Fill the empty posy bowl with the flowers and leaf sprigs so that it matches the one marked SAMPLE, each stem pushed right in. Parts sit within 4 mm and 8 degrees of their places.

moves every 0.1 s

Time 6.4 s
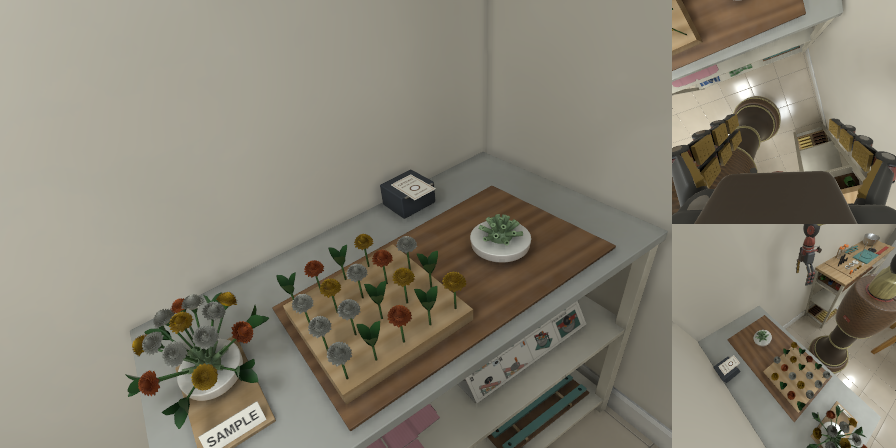C536 R620604366500600499598500520132e584461300

R499498499500500500460
R496497498500500500460
R490496497500500500460
R479494495
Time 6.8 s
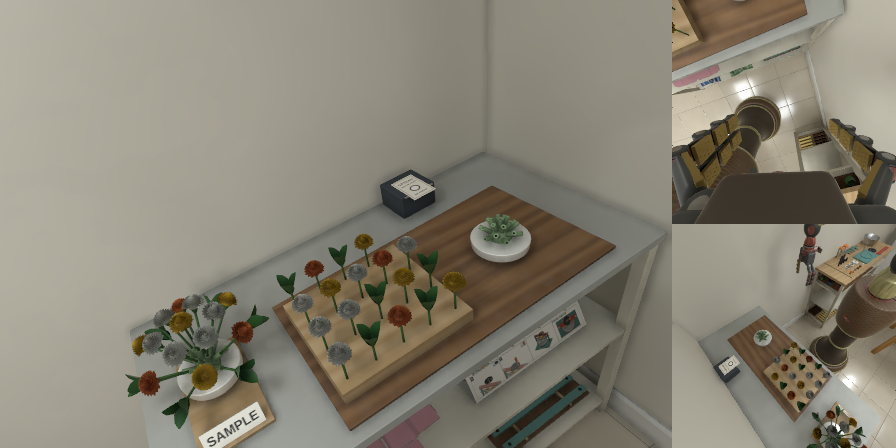C536 R617603366500600499598500520132e583460299

R468491494501498501500
R457487493502496503460
R448484491503494504460
R444483491504492506460
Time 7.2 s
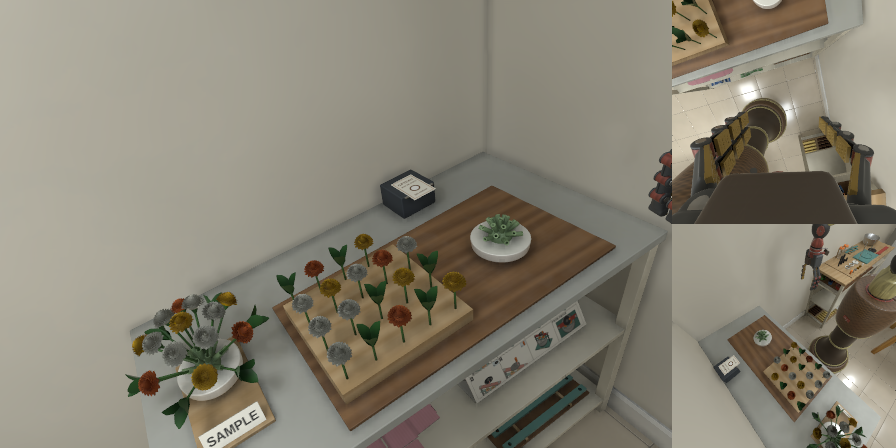C536 R602599364497600502597502525109e575456293

R443483491504490507460
R443484492505489508460
R443484492506488509468
R443483492507488509500
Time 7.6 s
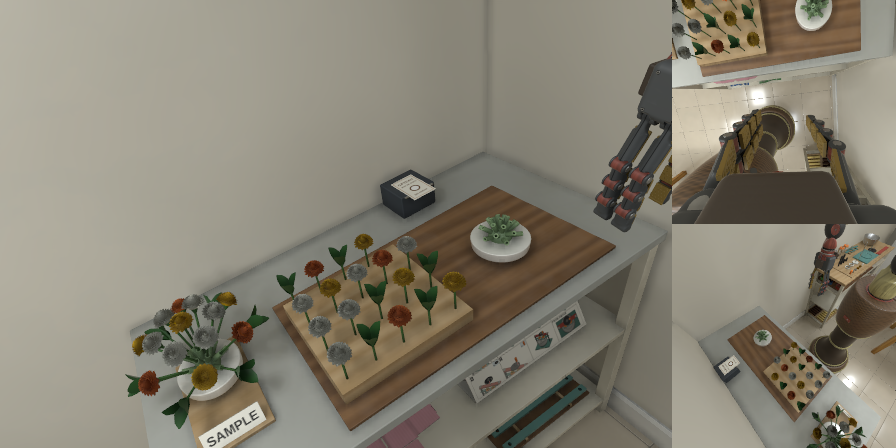C536 R575592361486599509590509542067e567451282

R443483491507488509500
R443483491507488509500
R443483491508488509500
R443483492508488508500
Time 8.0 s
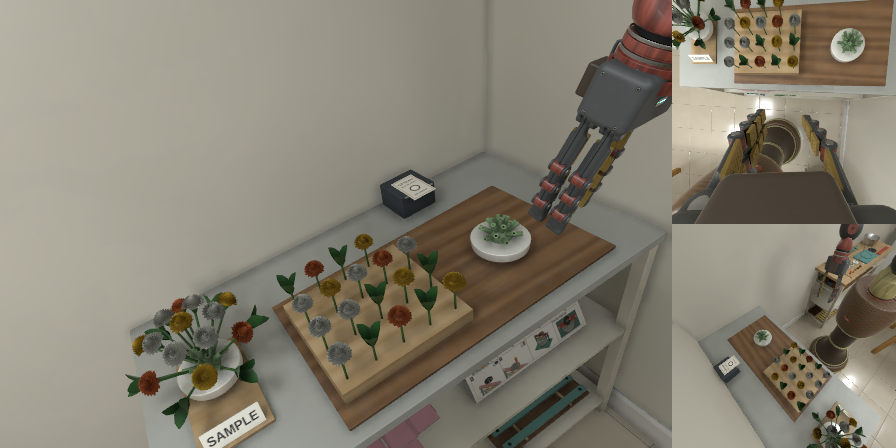C536 R551586358474595516581512557058e561449271

R443483492509488508500
R443483492509488508500
R444483491509488508500
R444483492510488508500
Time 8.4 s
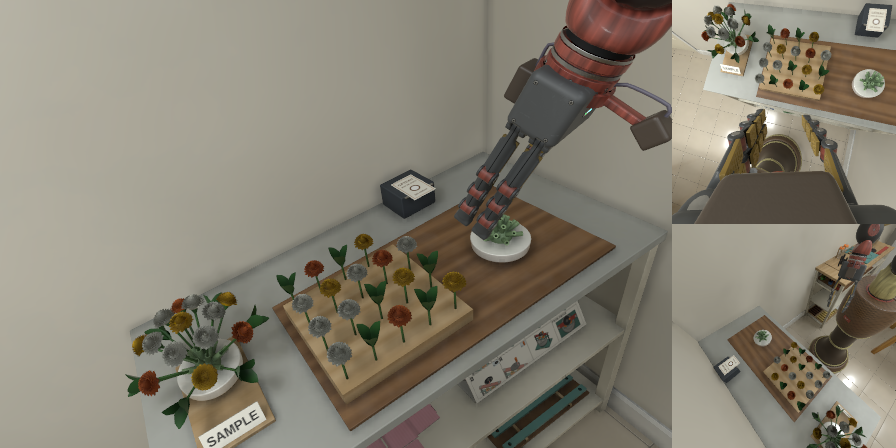C536 R528580356463590523570510571058e559449261

R444482492510489507500
R444482492510489507500
R444481492510489507500
R445482492509491506500
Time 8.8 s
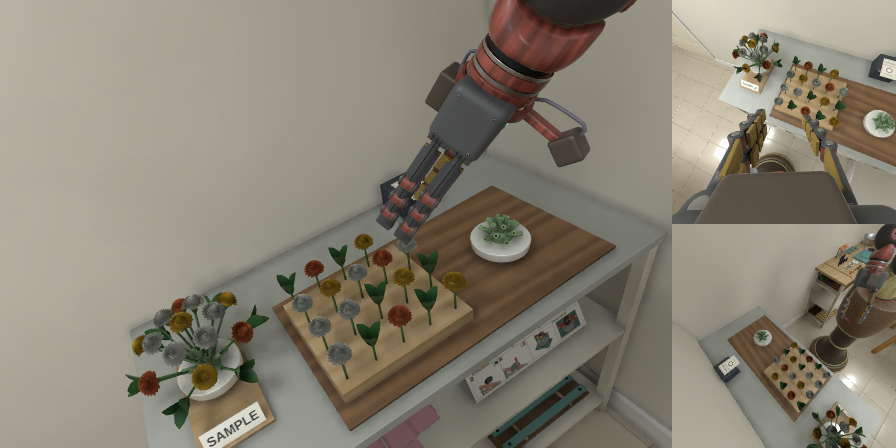C536 R504574353453583529558504581058e559450255

R445482492508492505500
R449483492506494504500
R455485493504496504500
R466488495
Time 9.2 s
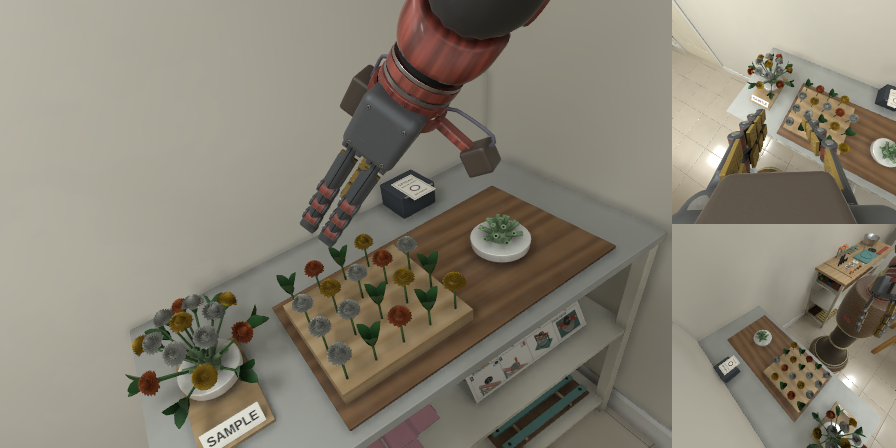C536 R483568351448579532552500585058e559450254

R478491496501499502500
R489493498
hold
hold
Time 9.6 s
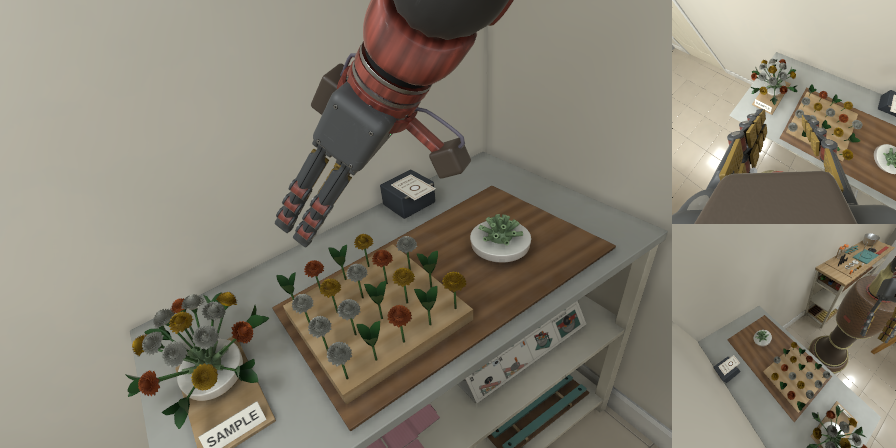C536 R478567350448579532552499585058e558450255

hold
hold
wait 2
R502498498
R503497498
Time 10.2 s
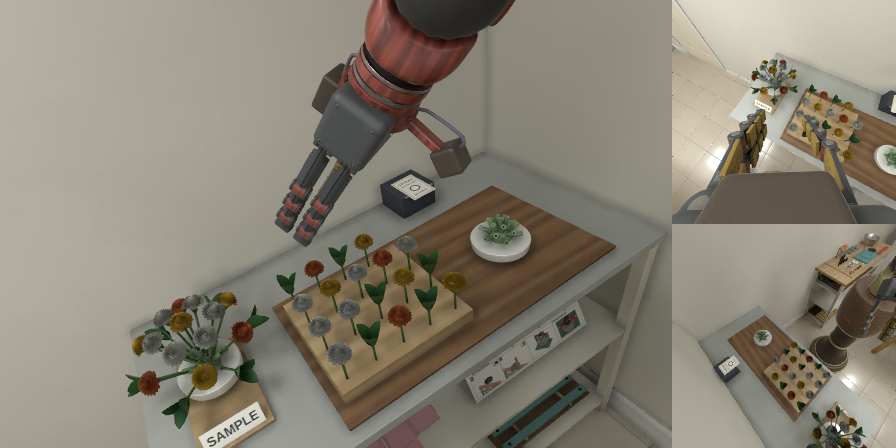C536 R479567350447579532552500585058e558450255

hold
hold
hold
hold
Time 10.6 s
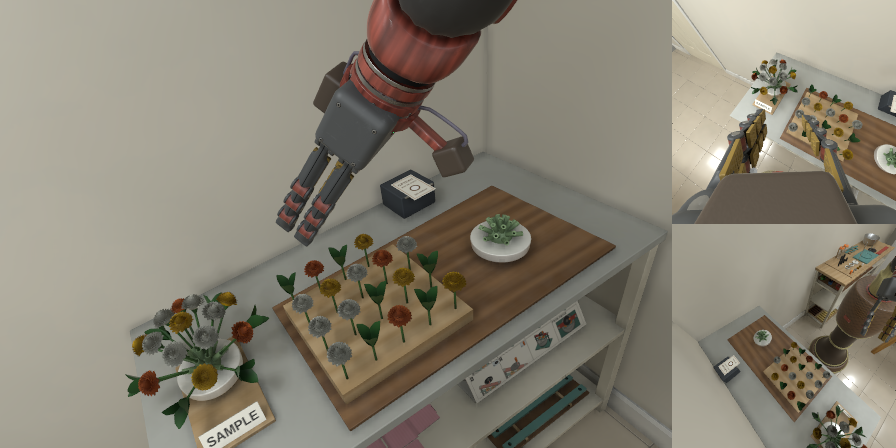C536 R479566350447579532552500585058e559450254

B504496500
B510490500
B517484500
B524478500
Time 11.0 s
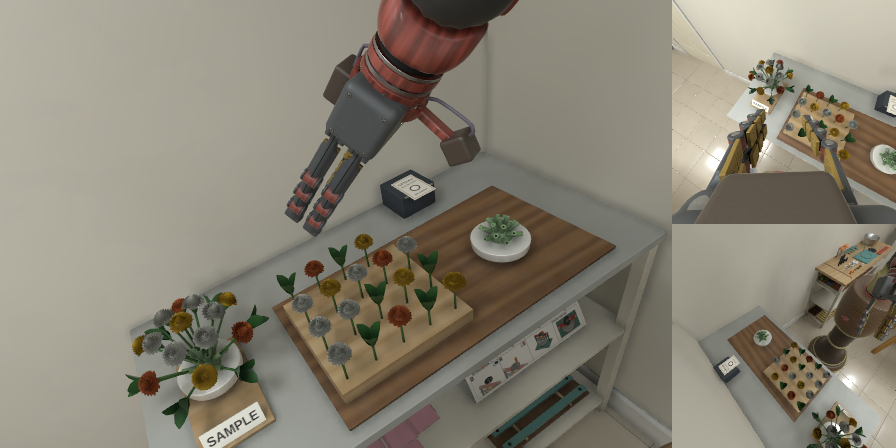C536 R482566355447579533552499585058e561450259

B530472499
B535467499
B539463500
B543460500
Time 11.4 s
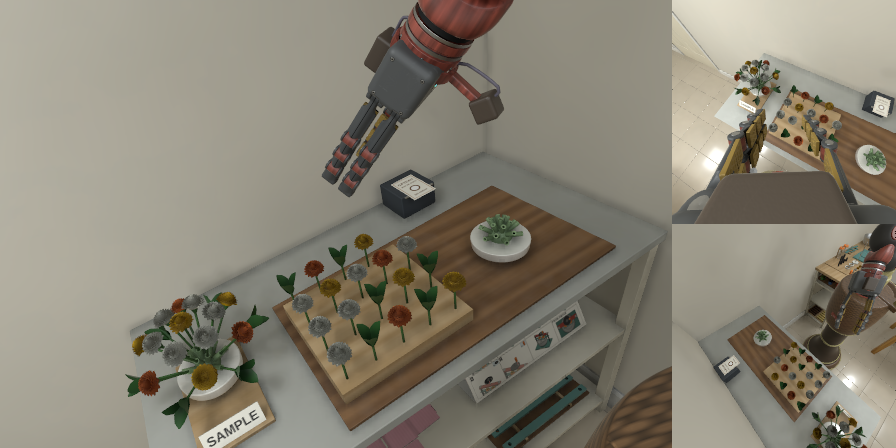C536 R493566373447579532552500585058e571450275

B545458499
B545458499
B544458500
B543460500
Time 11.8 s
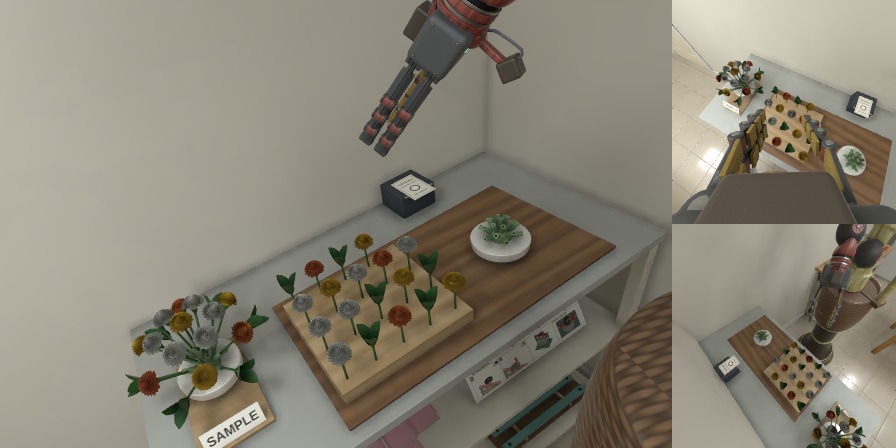C536 R507566395447579532552500585058e584450296

B540463499
B536467499
B531471500
B525476500
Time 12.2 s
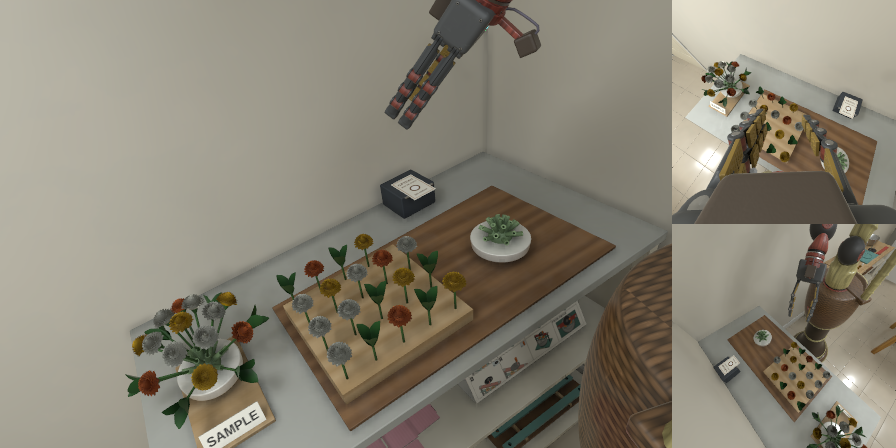C536 R517566412447579532552500585058e595450314

B519482500
B512489500
hold
hold
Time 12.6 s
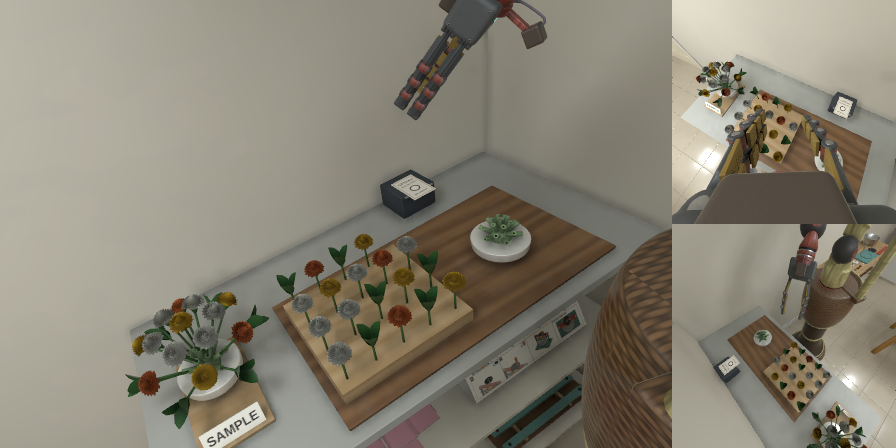C536 R520566417447579532552500585058e600450320

hold
R500499500
hold
hold
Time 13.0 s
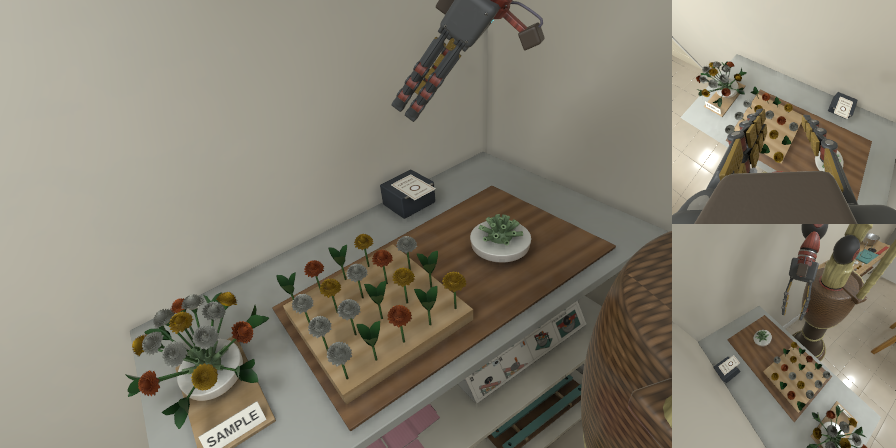C536 R519566416448579533552500585058e599450320

hold
hold
hold
hold
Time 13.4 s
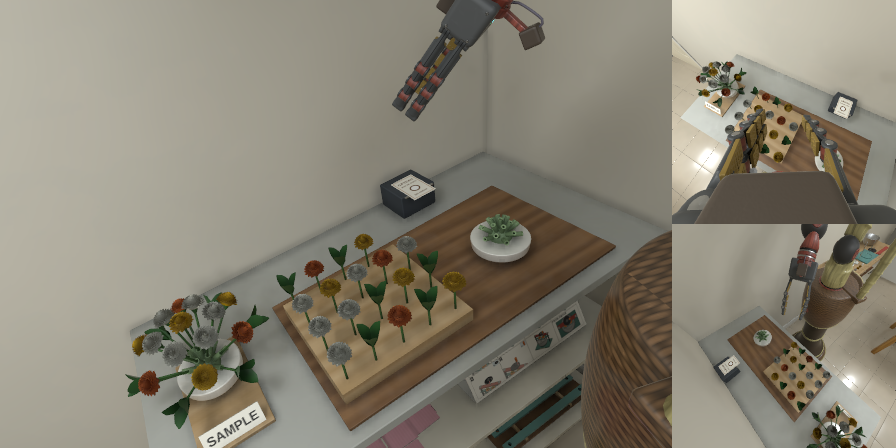C536 R520566416447579533552500585058e599450320

hold
R502500500
R502503500e499504502
R502507499e499509501
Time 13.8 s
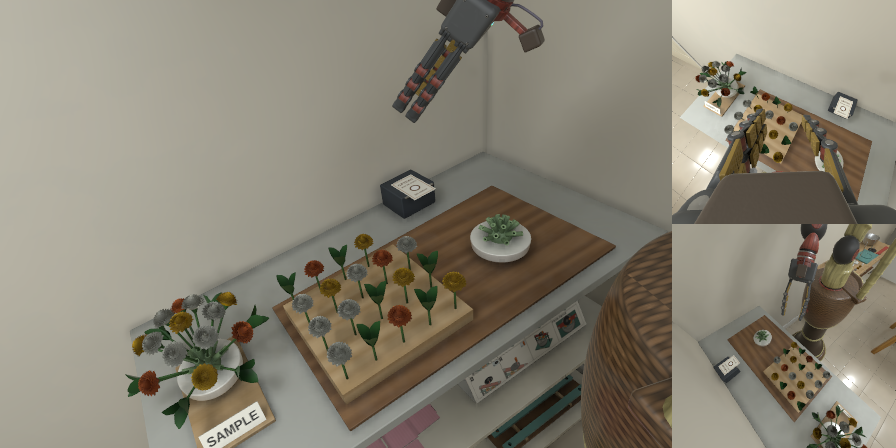C536 R520568417447579532552500585058e599450321

R501511498e499513501
R501514498e499517501
R501518499e499520502
R502523499e498523503
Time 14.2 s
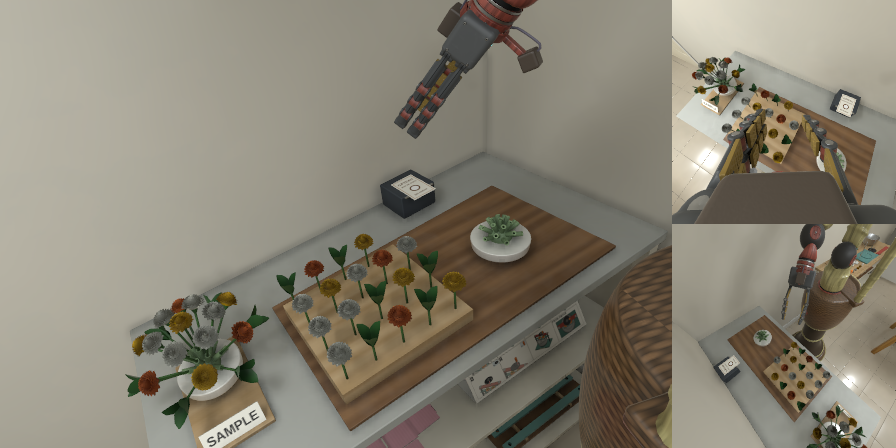C536 R520575416447579532552500585058e599457321

R502526500e497524504
R502525499e498525503
R502523499e499524502
R502520499e499523501
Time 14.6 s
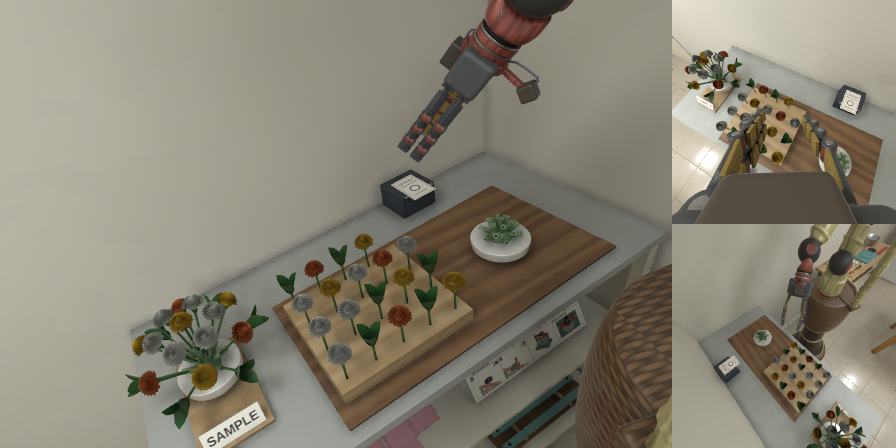C536 R520585416447579532552500585058e599467321

R501520499e499523501
R501521499e499524502
R501523499e499524502
R502522500e499524502
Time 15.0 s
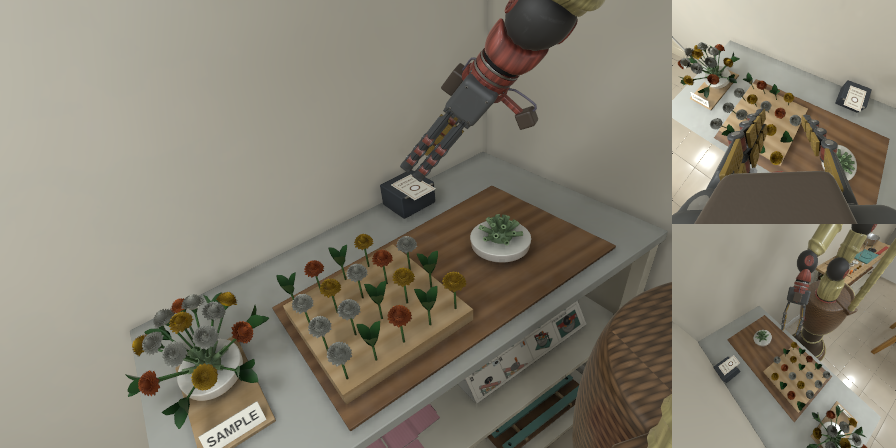C536 R520596416447579532552500585058e599477321

R502522499e499524502
R502520499e499523501
R501521499e499523502
R501521499e499523502
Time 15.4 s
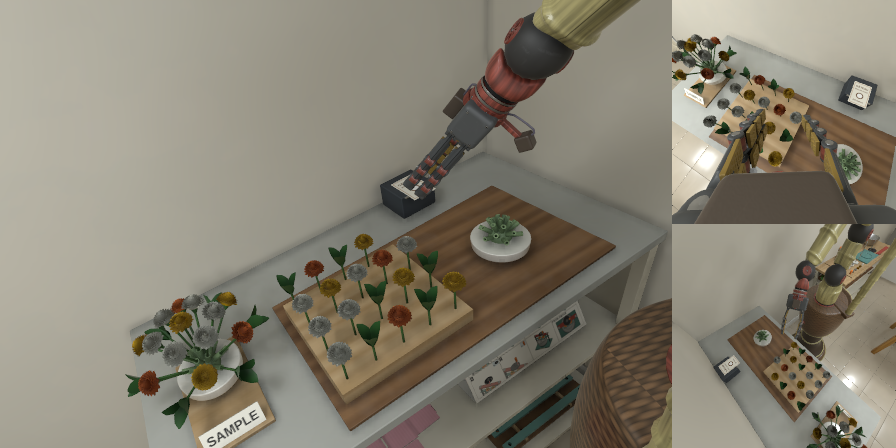C536 R520604417447579533552500585058e599486321

R501521499e499523502
R501521499e499523502
R502520499e499522501
R502520499e499522502
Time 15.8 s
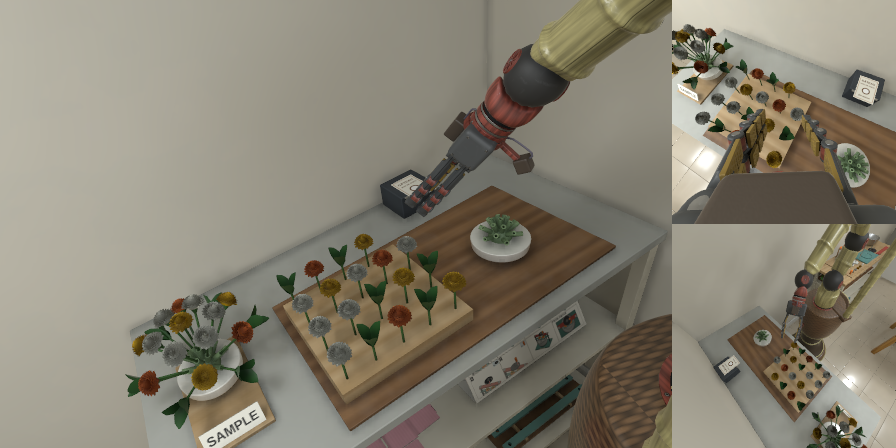C536 R520614416447579532552500585058e599496321

R502518500e499521501
R501520499e499521502
R501520499e499521502
R501520499e499521502
